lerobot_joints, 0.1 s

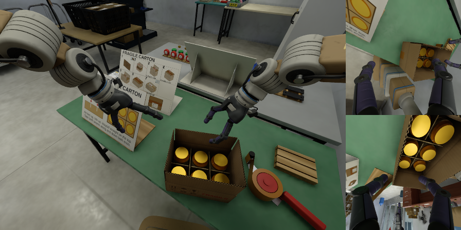R joints 116 17 -127 91 -31 34 -16, 423 -63 231, -9 46 -89, -98 -21 0, 70, tips 0 -43 146, 0 43 146. L joints 127 42 -123 122 -44 12 -85, 386 175 262, 17 -40 -90, 18 -89 43, 126, tips 0 75 146, 0 -74 147. Torso joints 517. Base. Camera 102 18 627, 68 11 -73, 16 -99 0
{"right_j1.pos": 115.8, "right_j2.pos": 17.1, "right_j3.pos": -126.7, "right_j4.pos": 90.6, "right_j5.pos": -31.3, "right_j6.pos": 34.1, "right_j7.pos": -15.9, "right_grip.pos": 55, "right_thumb_x.pos": 0.0, "right_thumb_y.pos": -43.5, "right_thumb_z.pos": 145.9, "right_index_x.pos": 0.0, "right_index_y.pos": 42.9, "right_index_z.pos": 146.4, "left_j1.pos": 126.8, "left_j2.pos": 42.1, "left_j3.pos": -122.9, "left_j4.pos": 122.1, "left_j5.pos": -44.1, "left_j6.pos": 12.2, "left_j7.pos": -84.8, "left_grip.pos": 100, "left_thumb_x.pos": 0.0, "left_thumb_y.pos": 74.6, "left_thumb_z.pos": 146.3, "left_index_x.pos": 0.0, "left_index_y.pos": -73.7, "left_index_z.pos": 146.6, "t1.pos": 516.7, "forward.pos": 0.0, "left.pos": 0.0, "turn_left.pos": 0.0}

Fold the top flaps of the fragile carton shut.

{"right_j1.pos": 115.8, "right_j2.pos": 17.1, "right_j3.pos": -126.7, "right_j4.pos": 90.5, "right_j5.pos": -31.3, "right_j6.pos": 34.0, "right_j7.pos": -15.8, "right_grip.pos": 56, "right_thumb_x.pos": 0.0, "right_thumb_y.pos": -43.7, "right_thumb_z.pos": 145.9, "right_index_x.pos": 0.0, "right_index_y.pos": 42.5, "right_index_z.pos": 146.4, "left_j1.pos": 126.8, "left_j2.pos": 42.2, "left_j3.pos": -123.0, "left_j4.pos": 122.1, "left_j5.pos": -44.1, "left_j6.pos": 12.1, "left_j7.pos": -84.9, "left_grip.pos": 100, "left_thumb_x.pos": 0.0, "left_thumb_y.pos": 75.0, "left_thumb_z.pos": 145.8, "left_index_x.pos": 0.0, "left_index_y.pos": -73.3, "left_index_z.pos": 146.8, "t1.pos": 516.7, "forward.pos": -14.8, "left.pos": -22.2, "turn_left.pos": -5.4}
